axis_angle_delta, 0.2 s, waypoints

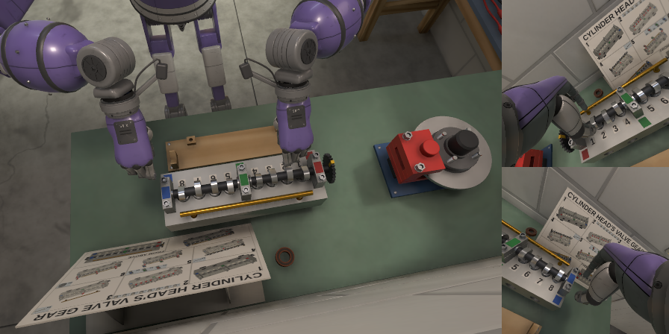R 556 -86 223, 0 0 -100, 100 -1 0, 19, tips 15 23 125, 15 71 126, 6 43 74, -10 40 66. L 573 192 213, 0 1 -100, -100 0 0, 19, tips 15 -23 125, 15 -71 125, 7 -43 74, -10 -40 66. Base. Camera 843 51 868, -35 9 -93, 19 98 3

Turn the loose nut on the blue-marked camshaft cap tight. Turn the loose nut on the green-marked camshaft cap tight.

done
